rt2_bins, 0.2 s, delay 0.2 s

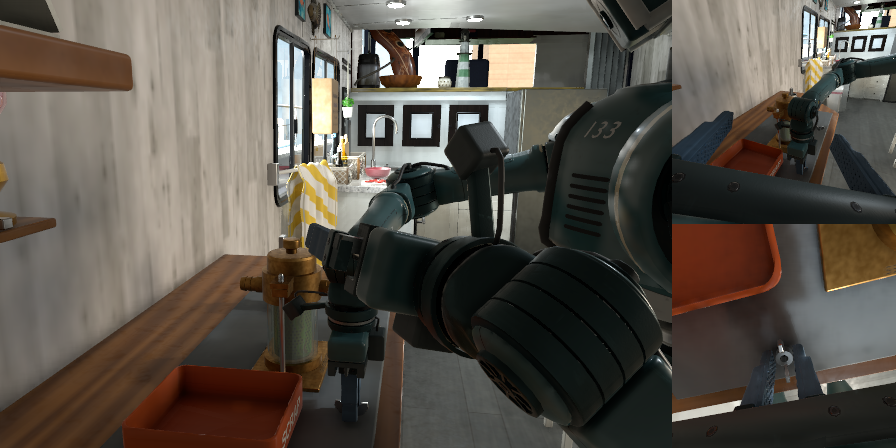R 397 48 930, 0 -1 -100, 10 -99 1, 21. L 323 258 1208, 52 -85 -7, -83 -49 -26, 110. Base. Camera 258 666 1316, 25 -95 -20, -97 -25 0

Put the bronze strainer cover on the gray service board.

0 128 128 134 128 128 128 186 128 128 128 128 128 128 0 128 128 128
